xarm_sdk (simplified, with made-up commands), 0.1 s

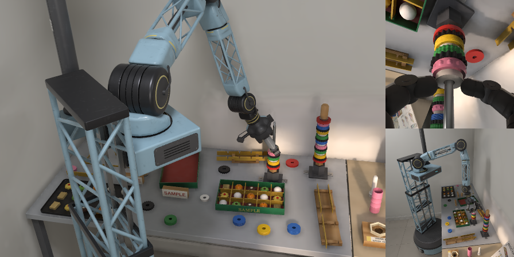R 698 158 929, 48 -15 -86, 33 94 2, 28, tips 0 -27 158, 30 95 176, 0 24 160, -30 95 176. Base. Camera -409 -1048 2009, 44 74 -51, 84 -54 -6
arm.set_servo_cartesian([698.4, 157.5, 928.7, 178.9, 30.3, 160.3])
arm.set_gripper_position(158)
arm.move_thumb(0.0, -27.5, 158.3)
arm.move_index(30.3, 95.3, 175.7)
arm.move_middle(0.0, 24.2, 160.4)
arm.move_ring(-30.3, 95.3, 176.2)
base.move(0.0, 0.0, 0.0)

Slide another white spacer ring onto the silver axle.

arm.set_servo_cartesian([698.5, 157.8, 927.6, 178.9, 30.3, 160.3])
arm.set_gripper_position(157)
arm.move_thumb(0.0, -28.5, 158.3)
arm.move_index(30.3, 95.3, 174.7)
arm.move_middle(0.0, 25.1, 160.4)
arm.move_ring(-30.3, 95.0, 176.3)
